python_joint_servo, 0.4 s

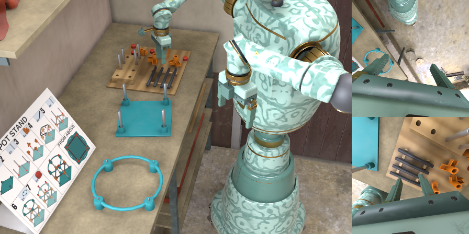R joints 103 101 -120 122 -126 79 -2, 291 -461 126, 8 4 -100, 5 -100 -4, 44. L joints 147 60 -120 131 154 -107 111, 312 253 380, 0 0 -100, -23 97 0, 110. Torso joints 416. Base. Camera 807 1109 1228, -26 -71 -66, -93 37 -4
right.servo_j([1.789, 1.758, -2.102, 2.128, -2.194, 1.387, -0.032])
right.gripper.move(0.044)
left.servo_j([2.571, 1.052, -2.086, 2.286, 2.696, -1.872, 1.938])
left.gripper.move(0.110)
torso.move(0.416)
base.move(0.000, 0.000, 0.000)

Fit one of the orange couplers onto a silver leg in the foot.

right.servo_j([1.751, 1.824, -2.079, 1.818, -1.980, 1.276, -0.727])
left.servo_j([2.573, 1.050, -2.086, 2.285, 2.699, -1.874, 1.939])
torso.move(0.415)
